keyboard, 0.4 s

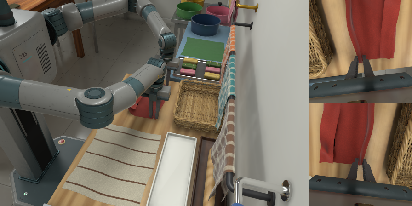R 22 783 793, 0 100 0, 97 0 -25, 17. L 77 783 1020, 1 100 0, -97 0 25, 17. Base. Camera 1616, 2 67 75, 100 -3 0

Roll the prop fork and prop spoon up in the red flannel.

R> a4 w1 x8 L> a4 f1 w1 x9
